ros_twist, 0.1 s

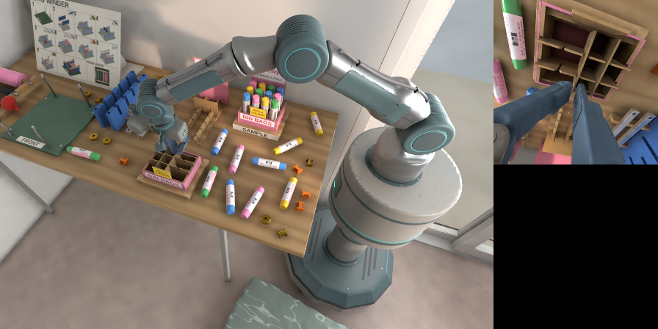R 702 176 78, 2 -17 -99, 100 0 2, 8. Base. Camera 293 681 827, 18 -56 -80, -94 -34 2

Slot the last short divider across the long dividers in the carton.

twist: {linear: {x: 0.018, y: -0.075, z: 0.108}, angular: {x: 0.00, y: -0.04, z: 0.49}}
gripper: {position: 0.009}
cmd_vel: {linear: {x: 0.000, y: 0.000}, angular: {z: 0.00}}
